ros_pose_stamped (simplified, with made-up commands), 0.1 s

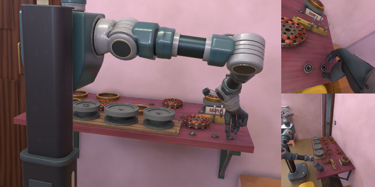R 458 -515 32, 0 0 -100, 89 -46 0, 40, tips 15 19 125, 24 75 125, 7 75 125, -10 40 66, -21 39 60. Base. Camera -814 -447 478, 94 24 -24, 26 -96 4
pose: {position: {x: 0.4579, y: -0.5155, z: 0.0321}, orientation: {x: 0.853, y: 0.522, z: 0.000, w: 0.001}}
gripper: {position: 0.0405}
thumb: {thumb_x: 0.0148, thumb_y: 0.0192, thumb_z: 0.1246}
index: {index_x: 0.0235, index_y: 0.0748, index_z: 0.1252}
middle: {middle_x: 0.0067, middle_y: 0.0746, middle_z: 0.1253}
ring: {ring_x: -0.0099, ring_y: 0.0400, ring_z: 0.0659}
little: {little_x: -0.0212, little_y: 0.0393, little_z: 0.0598}
base: {forward: 0.0000, left: 0.0000, turn_left: 0.000}

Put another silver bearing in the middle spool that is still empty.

pose: {position: {x: 0.4576, y: -0.5149, z: 0.0171}, orientation: {x: 0.853, y: 0.522, z: 0.003, w: -0.002}}
gripper: {position: 0.0367}
thumb: {thumb_x: 0.0148, thumb_y: 0.0232, thumb_z: 0.1246}
index: {index_x: 0.0235, index_y: 0.0728, index_z: 0.1252}
middle: {middle_x: 0.0067, middle_y: 0.0716, middle_z: 0.1253}
ring: {ring_x: -0.0099, ring_y: 0.0393, ring_z: 0.0662}
little: {little_x: -0.0205, little_y: 0.0394, little_z: 0.0594}
base: {forward: 0.0000, left: -0.0001, turn_left: 0.000}
